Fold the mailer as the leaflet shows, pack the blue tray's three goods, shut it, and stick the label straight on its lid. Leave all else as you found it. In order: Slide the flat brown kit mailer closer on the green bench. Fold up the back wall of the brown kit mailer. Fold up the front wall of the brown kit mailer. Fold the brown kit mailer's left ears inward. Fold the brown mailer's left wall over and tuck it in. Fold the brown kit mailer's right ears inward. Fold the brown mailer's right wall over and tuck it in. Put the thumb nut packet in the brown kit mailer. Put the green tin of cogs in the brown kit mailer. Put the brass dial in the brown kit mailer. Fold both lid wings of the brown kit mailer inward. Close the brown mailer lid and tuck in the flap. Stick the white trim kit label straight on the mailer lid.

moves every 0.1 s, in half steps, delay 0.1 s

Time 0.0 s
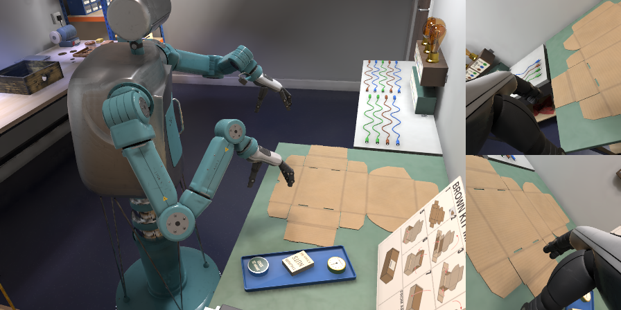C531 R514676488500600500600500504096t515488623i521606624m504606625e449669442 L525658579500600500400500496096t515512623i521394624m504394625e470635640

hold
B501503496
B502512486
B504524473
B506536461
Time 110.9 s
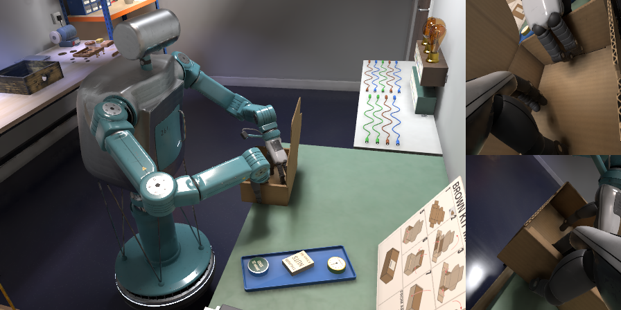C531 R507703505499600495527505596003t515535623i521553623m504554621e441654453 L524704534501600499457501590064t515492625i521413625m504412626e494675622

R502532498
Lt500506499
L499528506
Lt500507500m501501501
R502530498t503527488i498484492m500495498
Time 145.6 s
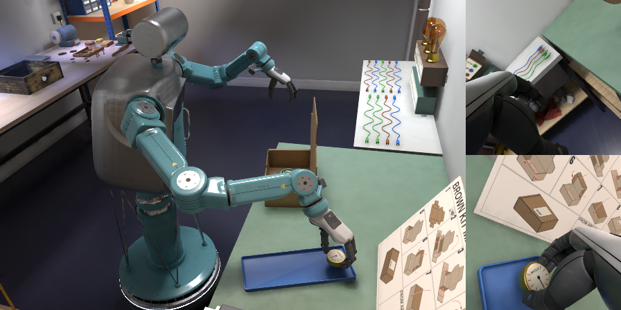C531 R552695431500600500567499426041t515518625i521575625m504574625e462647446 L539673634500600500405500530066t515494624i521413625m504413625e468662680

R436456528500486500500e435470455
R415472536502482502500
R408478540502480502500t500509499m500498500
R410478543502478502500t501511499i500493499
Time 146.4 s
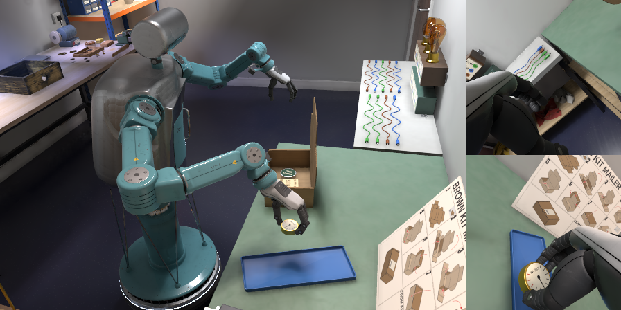C531 R524681449501600499584499446041t515518625i522575626m504574625e436634432 L539673634500600500405500530066t515494624i521413625m504413625e468662680

R491492603500478502500m500499499
R495490603500480502500t501509499i500493499m500498499
R496492600502480500500t501511499i500492499e546522518
R505496601502478500500t501513498i500491499m501497500e555522522
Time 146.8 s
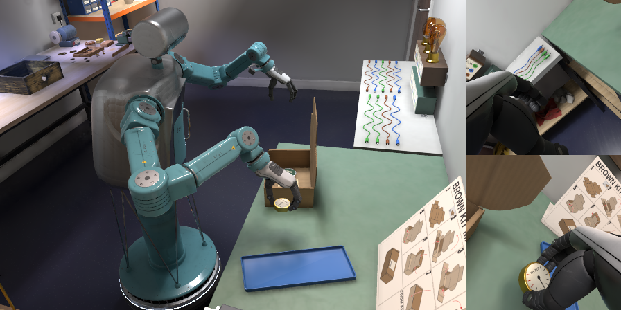C531 R522680471500600499591500459041t515518624i521575625m504574625e441638434 L539673634500600500405500530066t515494624i521413625m504413625e468662680

R516500599500478500500e567528530
R525504599500480502500t501511498
R527504599500480502500t501509498i499493498m500498499
R527504599500478500500t501507499i499494499
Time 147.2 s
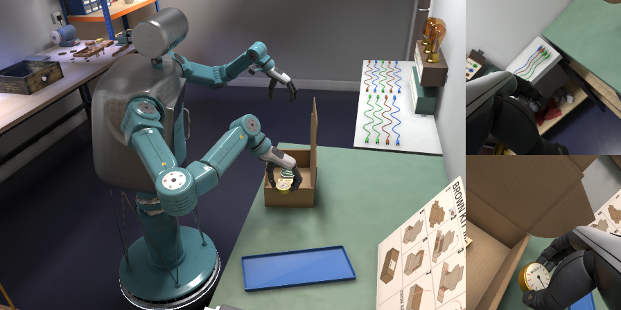C531 R526680492500600500597500474041t515518624i522575626m505574625e455644440 L539673634500600500405500530066t515494624i521413625m504413625e468662680

R527504599502478500500t501506499i499495499m500499499
R521504578502484500500t501510499i500493499m500498500
R509502539t501513498i500491498m500497499
Rt501514498i500490498
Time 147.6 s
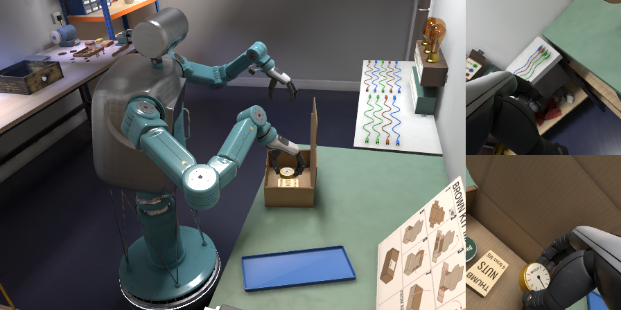C531 R531681510500600500599500487041t515518624i521575626m504574625e468649451 L539673634500600500405500530066t515494624i521413625m504413625e468662680

Rt501513498
Ri499491499
R500506500t501512498m500497500
R500534500
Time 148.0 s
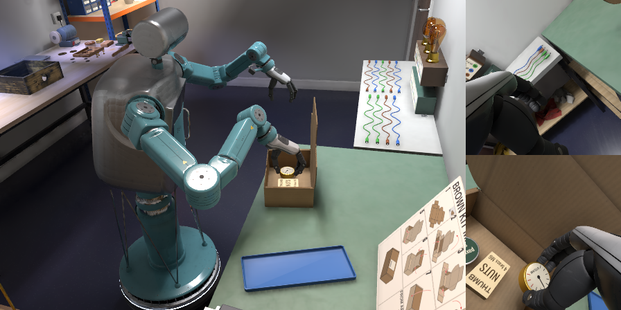C531 R531681510500600500599500487041t515518624i521575626m504574625e469650452 L539673634500600500405500530066t515494624i521413625m504413625e468662680

R500566498i499491498e485520497
R500584498t500510498i500492498m500498499e482526499
R500580500t500509499i500493499e484528501
R500556502
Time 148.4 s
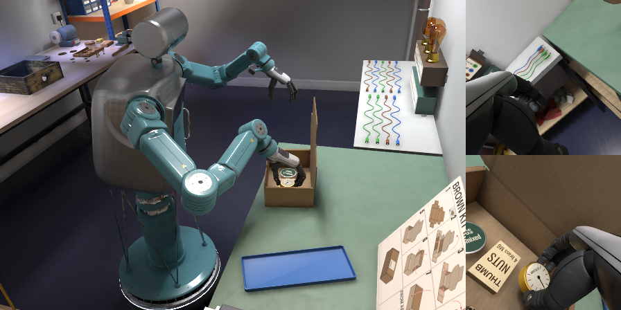C531 R531695510500600500599500487041t515518624i521574625m504573625e466653452 L539673634500600500405500530066t515494624i521413625m504413625e468662680

R500532500t501511499i499492499
R500518500t501512498
R498516500t501511499
R500512500t501510499i500493499
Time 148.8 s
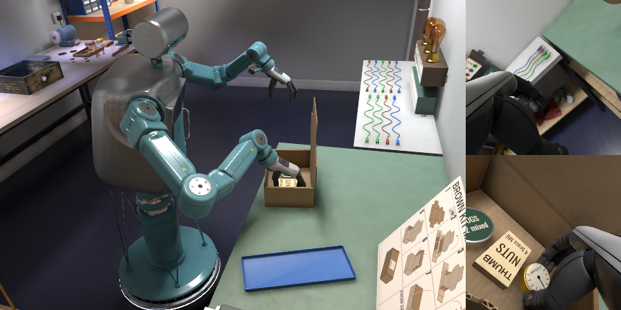C531 R531702510500600500599500487041t515518624i521575626m504574625e465657452 L539673634500600500405500530066t515494624i521413625m504413625e468662680

Rt501509499
Rt501508499
Rt500507499i499494499m500499500
Rt500506499i499495499
R500500500t500503500i500497500
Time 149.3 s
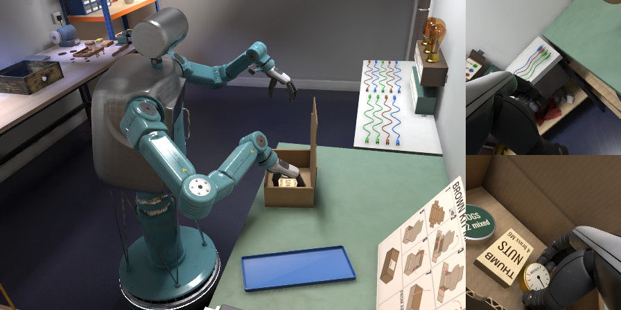C531 R531703510500600500599500487041t515518625i521575626m504574625e465658452 L539673634500600500405500530066t515494624i521413625m504413625e468662680

Rt500501500i501500500m500499500
Rt500499500i500501500m500501500
Rt500499500i500502500m500502500
R500496500t500498500i500502500m500503500
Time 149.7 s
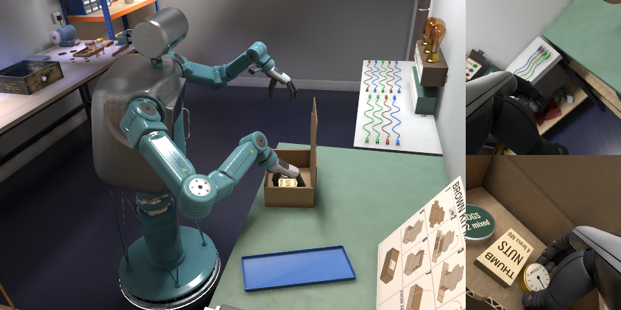C531 R531703510500600500599500487043t515517625i521576626m504574625e464658452 L539673634500600500405500530066t515494624i521413625m504413625e468662680

R500492500t500497500i500503500m500503500
R500474500t500494500i500506500m500506500
R500448500t500496500
R500426500m500504500
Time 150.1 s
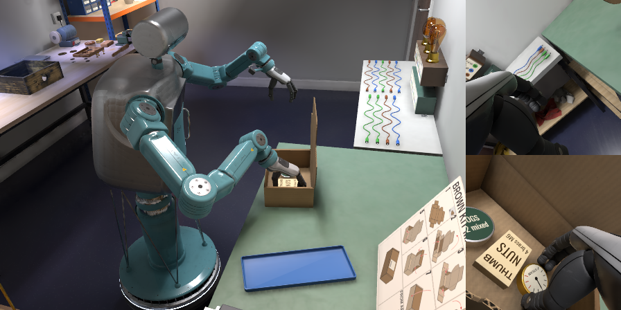C531 R531700510500600500599500487051t515513625i521580626m504579625e465657452 L539673634500600500405500530066t515494624i521413625m504413625e468662680

R500410500
R486410501
R464422505e506464491
R460448503498500500500
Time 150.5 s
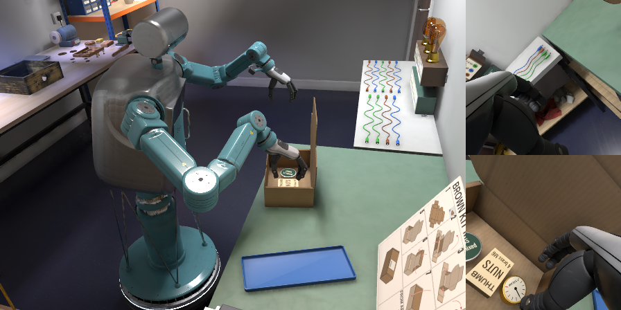C531 R530683510500600501599500487056t515511625i521583626m504582625e468651451 L539673634500600500405500530066t515494624i521413625m504413625e468662680

R478476502
R494496501
hold
hold
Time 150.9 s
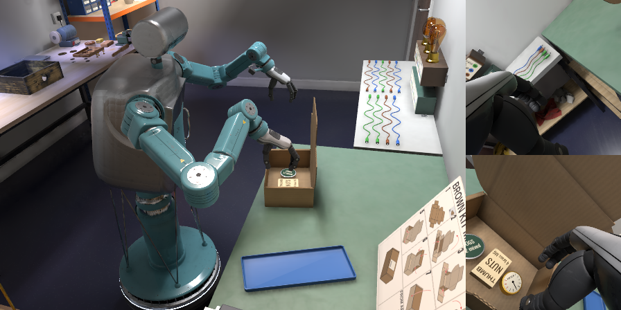C531 R524676511500600500599500487056t515511625i521583626m504582625e468647450 L539673634500600500405500530066t515494624i521413625m504413625e468662680

B500499499
B500491496
B499477492
B498461486
B498451482
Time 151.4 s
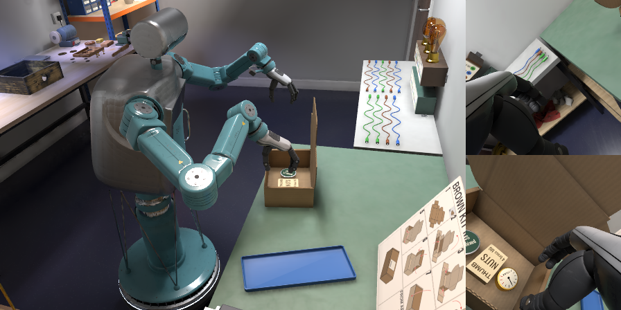C531 R523676502500600499599500485056t515511625i521583626m504582625e464647439 L540673625500600500405500531066t515494624i521413625m504413625e470662669

B498448481
B498451483
B499461486
B499475491
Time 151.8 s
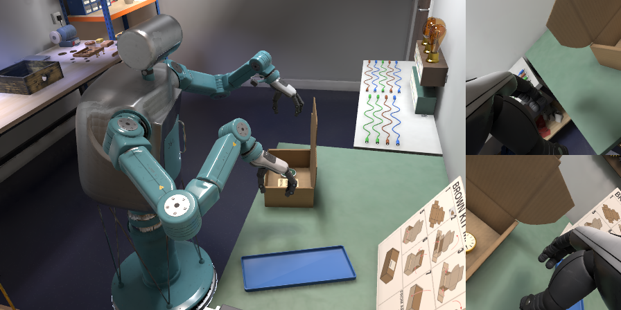C531 R517676476500600500598500480056t515511625i521583626m504582625e457647419 L540673597500600500407500536066t515494624i521413625m504413625e472662649

hold
hold
hold
hold
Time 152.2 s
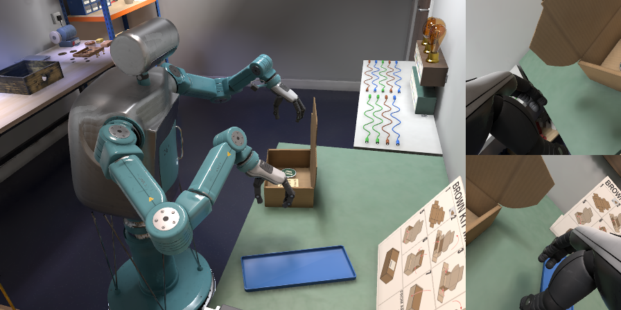C531 R515676468500600500598500479056t515511625i521583626m504582625e454647412 L540673589500600500407500538066t515494624i521413625m504413625e473662641

hold
hold
R502498502502502500500t500501500 L500500500498498500500t500499500i500501500m500501500
R510490500511506494500t500505500i500494500m500495500 L505492495488490500500t500493500i500507500m500506500
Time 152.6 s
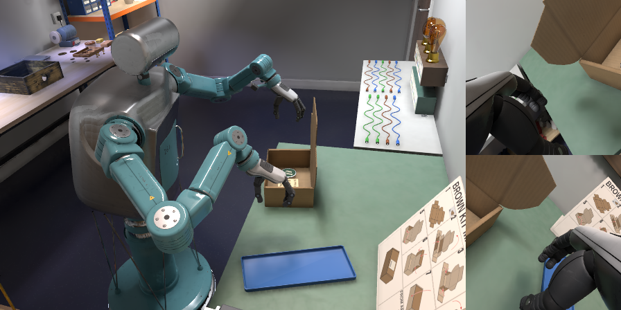C531 R515676468500600500598500479056t515511625i521583626m504582625e454647412 L540673589500600500407500538066t515494624i521413625m504413625e473662642

R519480503522512490500i500491500 L508484490478482500500t500488500i500512500m500512500
R523474504530514486500t500505500i500495500m500495500 L510480488471478499500t500488500i500512500m500512500
R525474503530514486500t500504499i500496499m500495500 L510482488469478500500t501495500i500503500m500501500
R525474501530514486500t500504499 L508482488471478499500t501482497i500511498m500504499
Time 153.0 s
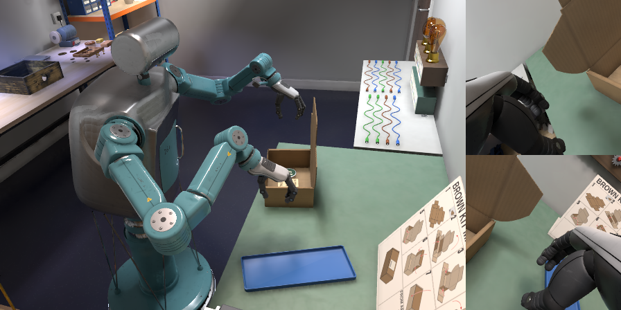C531 R519673469507599513596497471046t515516625i521576626m504578625e452648411 L542670587501599486404505527045t515484624i521424625m504423625e473663641

R525476503530516486500t500501500i500497500m501500500 L508482488471476499500t500499500i500502500m500502500
R525476503530516486500t500506500i500495500m500499500 L508484488471476499500t500494499i500506499m500505499
R525476503530516486500t500500501i500501500 L510484488471478499500t500506501i500497501m500501500
R523474504530516486500t501506499i500497499m500496499 L510482488471478499500i500497501
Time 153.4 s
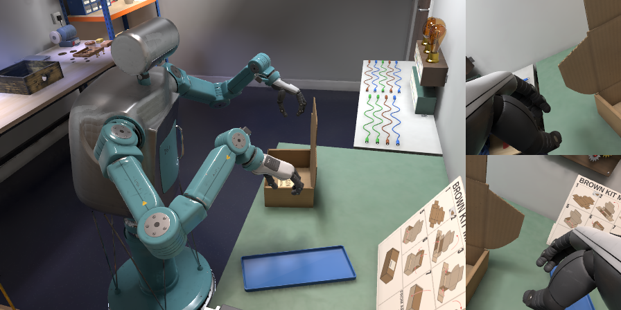C531 R525667470519592533592495460039t515520624i521572625m504575625e450649410 L543666583505594466401509509033t515476624i521430625m504427625e471667639

R523476504528514487500t500499500i500502500m500499500 L508482486469476500500t500504501
R523476506528514485500 L508484486469476500500
R525478505530516484500 L508484486471478499500
R526480507530516486500e496514503 L508484486471478499500
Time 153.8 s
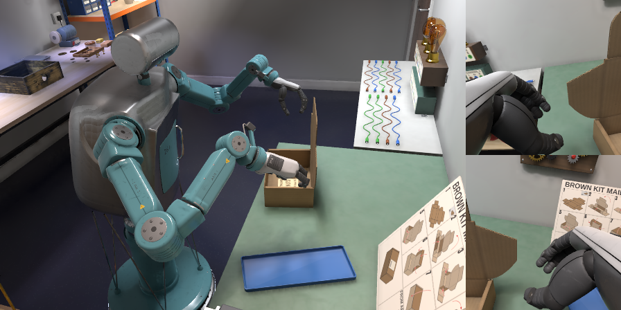C531 R530661472533581549586496449036t515521624i521572625m504573625e448652410 L546662580513584447401509490038t515480624i521427626m504427625e470672636

R528482507530514486500 L510484486471478499500
R533492512530514486500 L514486485471476499500
R537500513528514487500 L515490483471476499500
R524502510517510491500 L523498480471478499500
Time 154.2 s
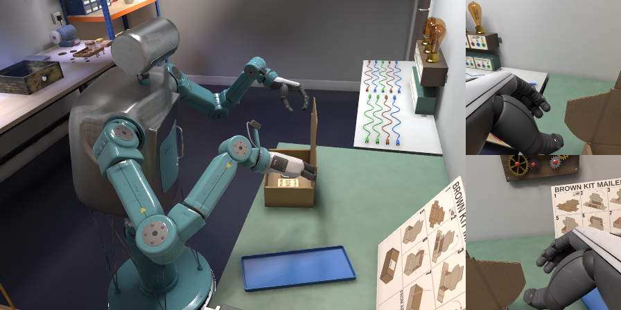C531 R537657474546565561580500440037t515520624i521573625m504573625e448656412 L548658576523571434404505472038t515480624i521427626m504427625e470677630

R509502502 L527502479473480499500
L518502486482486499500
R500500500500500500500 L507500495
hold
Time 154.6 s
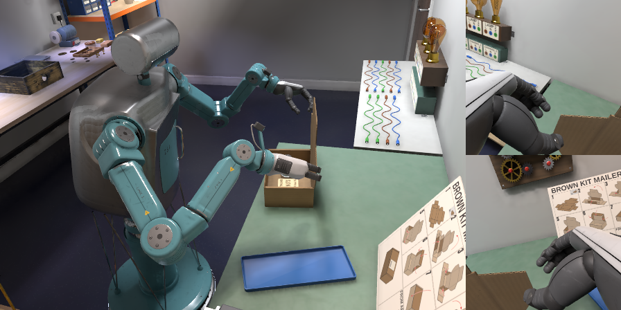C531 R540657475551558563577501436037t515520624i521573625m504573625e448659414 L553657572533558426409498458038t515480624i521427626m504427625e469682623

hold
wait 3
R500500502
hold
hold
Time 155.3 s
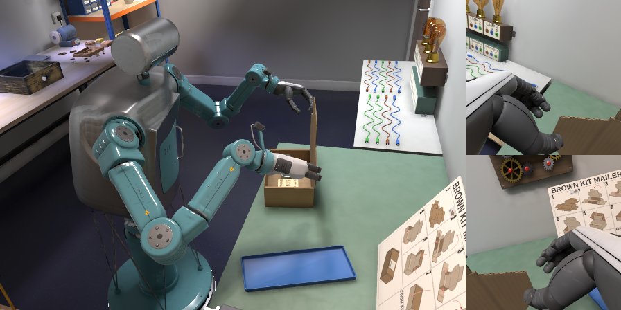C531 R540657475551558563577501436037t515520624i521573625m504573625e449659414 L553657572533558426409498458038t515480624i521427626m504427625e469682623

hold
R512512512t500505500i500496500m500495500 L507512484t500494500i500506500m500504501
R523524526 L513524469
R526528530t500505500i500496500m500495500 L515530463t500495500i500506500m500505500
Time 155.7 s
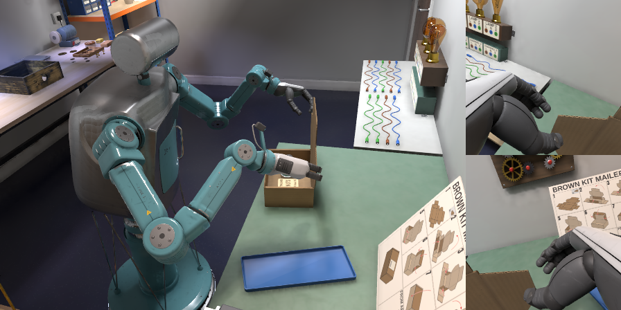C531 R542659477551558563577501436033t515523624i521571625m504570625e449660415 L554659570533558426409498458033t515477624i521430626m504429625e470682622

R521524527t500505500i500496500m500495500 L514526467t500495500i500506500m500506500
R516520521t500504500i500496500m500495500 L511520473t500496500i500506500m500506500
R511516516t500504500i500496500m500495500 L509514482t500496500i500506500m500502500
R508510511t500504500i500496500m500495500 L506508489t500496500i500506500m500499500
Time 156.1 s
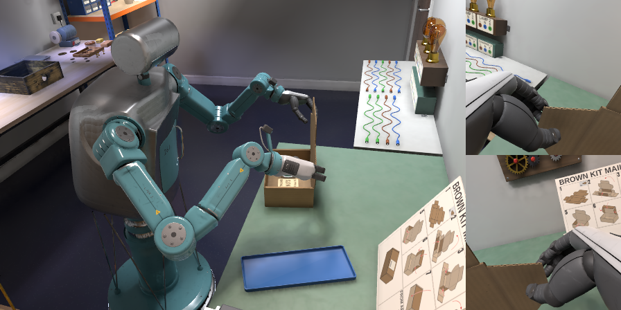C531 R546664482551558563577501436021t515528624i521566625m504564625e454664421 L557664564533558426409498458020t515471624i521437626m504435626e470684617

R505504505t500504500i500496500m500495500 L503504493t500496500i500506500
R503502504t500505500i500496500m500495500 Lt500495500i500507500
Rt500505500i500495500m500495500 L500502500t500495500i500507500
Rt500505500i500495500m500495500 Lt499495500i500506500
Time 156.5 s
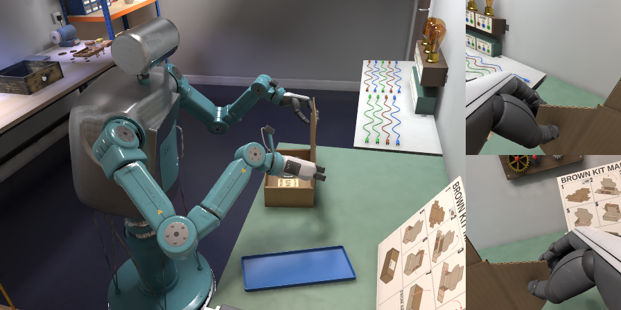C531 R547665483551558563577501436011t515534625i521561625m504558626e455665422 L557665562533558426409498458012t516466625i521445626m504434626e470685616

Rt500503500i500495500m500497500 Lt499495500i500503499
Rt500500499i500495500m500500499 Lt501485495i499512495m500506498
R498500500i500495500 L500500498500498500500t504469485i498520490m500511495
R494500501500508500500t500499500i500495500 L498500498502492500500t506458475i497525485m500514494
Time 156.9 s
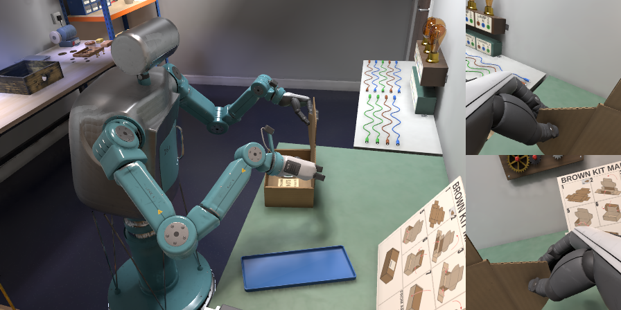C531 R547665483551558563577501436006t515535624i521555626m504557626e455665422 L557665562533558425409498458006t515465625i521451625m504437624e470685616

R490500502500518500500t501516495i499492496m500493497 L492500500502484500500t506460476
R485500507500526500500t503531487i498484491m501488495e512512522 L484500499500474500500t507463479i497527485
R481500508500532500500t505535483i498482489m501486494 L479500498500468500500m501508497
R477498508500530500500t505534482i497482490m501485493 L477498496502470498500
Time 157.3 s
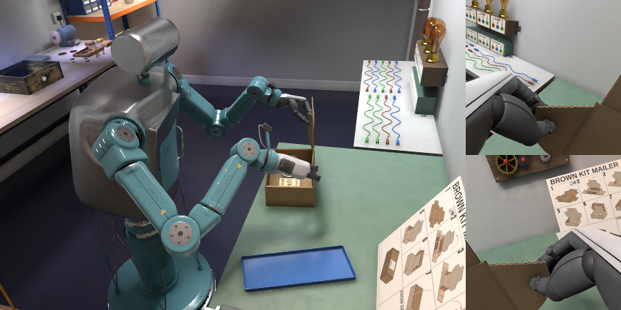C531 R545665484560558555567501426000t515539623i524549624m505557625e456667425 L555665562543558431416498446000t514460623i521450625m504443622e469686613

R476498513500524500500t506536479i495481489m500483491 L477498494502474498500
R477500517498522500500i497480488 L474500491502476500500
R478500522498522500500t508534481 L473500485500478500500
R480500526500520500500i498478487 L474498478500480500500
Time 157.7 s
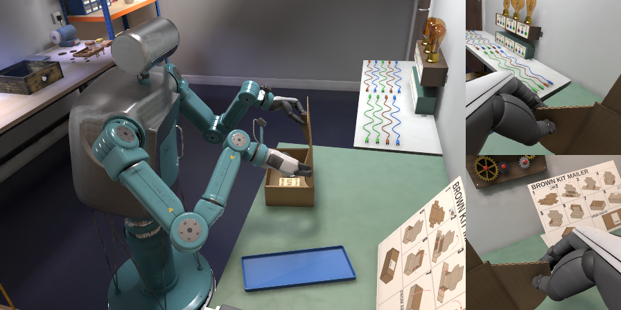C531 R540665486570559541550501414000t513542622i521551624m510556625e460671434 L550665561557558442429499429000t514460623i521450626m505443622e466690604

R481500530500516500500 L475498474502484500500
R486500533500512500500 L478498471502490500500i496529483e507500480
R490500532500506500500e520500531 L482500471500494500500e509496492
R494500532 L486500470e512494498
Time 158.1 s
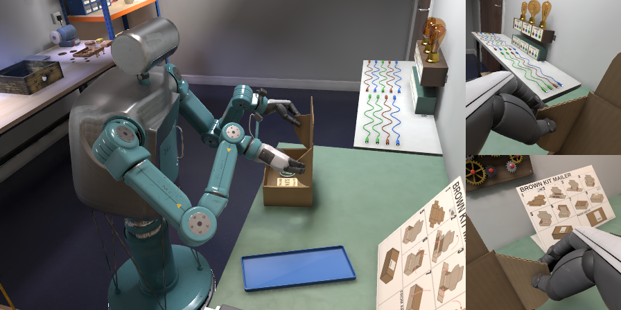C531 R537665491574558534541501409000t515541623i521552624m509553624e463673440 L546664558562559448437499423000t516459623i521448626m505446621e466691600

R495500529t507534480 L489498472i496531482m500503498e510494498
R498500523 L492500479e506496499
R499500518 L497500484e504498497
Li496530483m500501500e504498497
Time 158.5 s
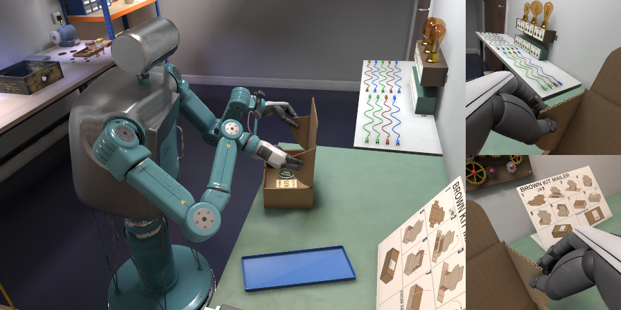C531 R536664494575558532540500408000t517539623i521552624m508552624e465672444 L544664555563558449438499422000t517459623i521448626m505447620e468690600

hold
hold
R498498513t502520491i499488494m497493496 L496498489500508500500t502481492i498517493
R495496515500490502500t500499500i500499500m500499500 L493496487t499500500i499500500
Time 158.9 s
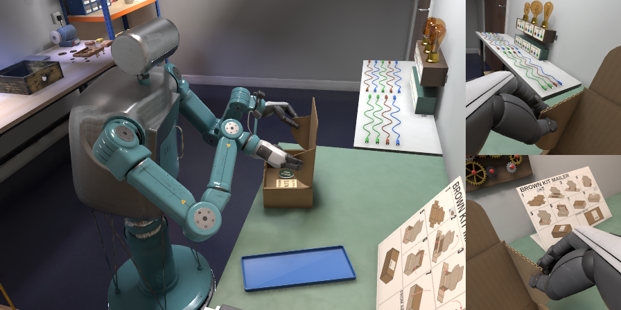C531 R536664494575558532539500408000t517539624i521552624m508552624e466672444 L544664555563558449438499422000t517459623i522447626m505447621e468690599

R495498519i500501500m501501500 L491496483500510500500t500501500i500499500m500499500
R498498521502490500500t500499500i500501500m502502500 L492498479500510500500t499501500i499499500m500498500
R498500523502488500500t499499499i500501499m501502499 L492500477500510500500t499502499i500501499m500497500
R497500525500486500500t499498500i500501500m501503500 L491500475500512500500t499502499i500501498m500496500
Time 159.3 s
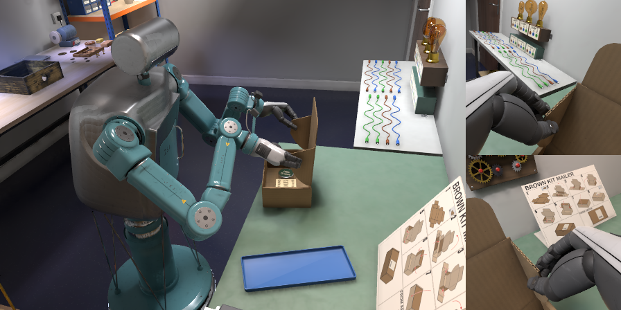C531 R535664498572558537544501410006t518535624i521557625m509555624e466673445 L542664552561558446434499425005t517463624i521441628m505446620e468690599

R497500527500482500500t498492500i500507500m500509501 L493500475500518500500t499509500i500492498m500488503
R499500529500476500500t497486500i499514499m497512501 L493500475500524500500t498515500i500486496m500482504
R500500524500474500500t496480499i499519498m497513500 L496498476500528500500t498522500i499483496m500479504
R501500518500474500500t498481500i498523497m499515500e491492475 L496498480500526500500t499519500i499481495m500478502
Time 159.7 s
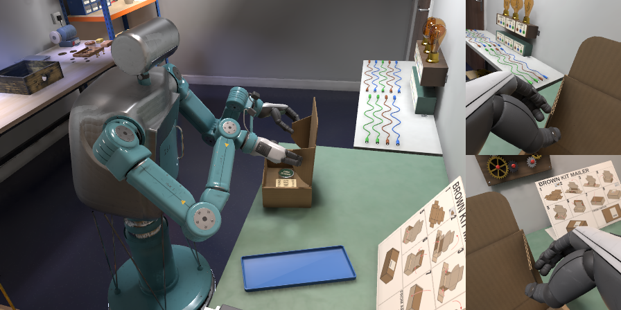C531 R535664502568559545555501416028t516525624i521570625m508566625e466673444 L540664548554558439426499433031t516474624i521427625m505431624e468691600

R500500512500474500500t500484500i499525497m498519500e490490469 L497500486500526500500t500516501i500480497m499479501
R500500510502474500500t501486501i499525497m499517501 L496502491500526500500t500514500i500479497m499481500
R497500505502474500500t500486500i500512500m498522499 L495502497498524500500t500514500i501480499m500483500
R496500501500476500500t500491500i501501503m498518499 L496500501498524500500m500491500
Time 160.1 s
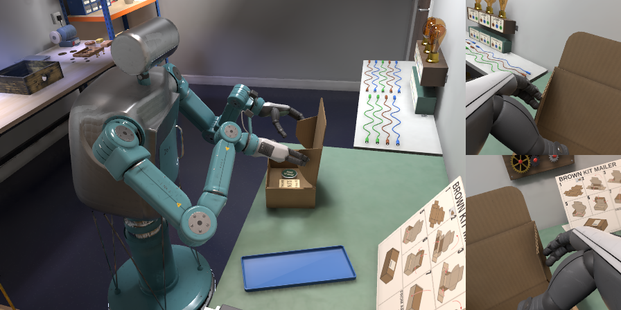C531 R534664505558558557569501428077t515503625i520602622m505589626e463672439 L539664545542558430415499448080t515496624i520399621m504404626e467690604

R496502499500478500500i501495503m498514498 L496500501500522500500i501496501
R494502499500480502500i501493503m499501500 L494500503500520500500i501503502e500490533
R491502494500482502500i501493502m500495501 L494500509500518500500i501506503
R489500486502484500500i501493502m501493501 L493500518500516500500i501509504
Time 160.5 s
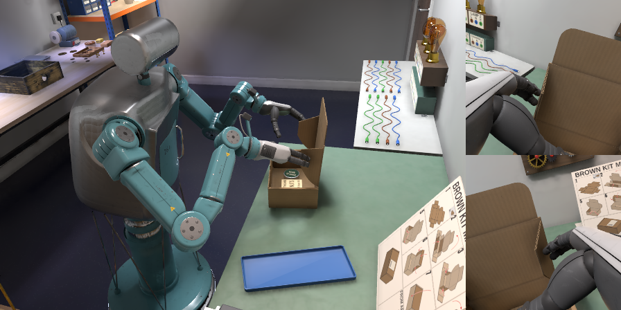C531 R532664505549559565579501439090t515496624i520601625m504603625e460670433 L538664545531558425408499461095t515504624i520390621m504398626e467689610

R489498476502484500500i501493501 L495500525500516500500i501510504m500502500
R489498465500486500500 L498500535500514500500i501510503m500503500
R495498454500492500500i501497500e466476451 L508500545i501509502m500504500
R505500448i501500500e467474453 L518498552i501507501
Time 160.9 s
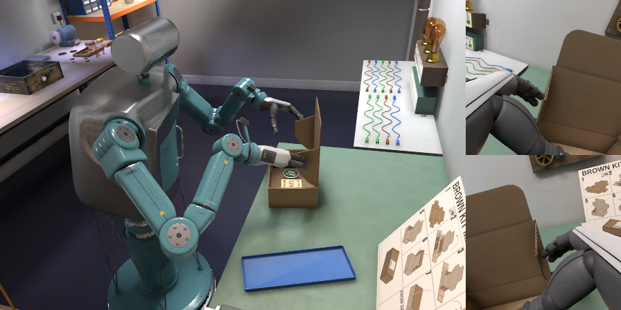C531 R530664499542558570585502447084t515496624i521594626m504597625e454668425 L537664551523558422404499471088t515503624i521400625m504400626e465687619

R510498443 L522498553i501505501
R512500443i500503500 L524500552i500501500
R516500444 L528500550500500500500i499498499
R521500447i499502499 L533500547i499497499
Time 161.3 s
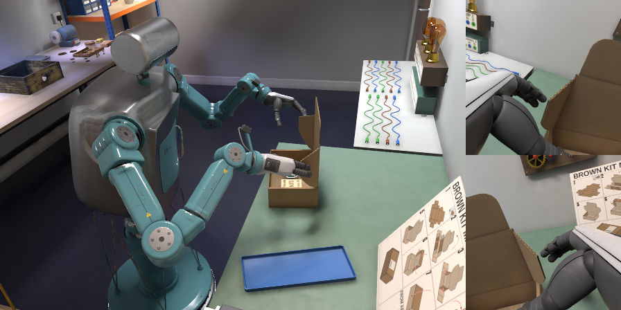C531 R532663488542558570585502448085t515496624i522596626m504597625e447663416 L542664562522558422404498471085t515504624i522405626m504402626e463684626

R525500449 L539500544
R529502450 L540500541
R534500455i500501500 L543500535
R535500461 L544500528
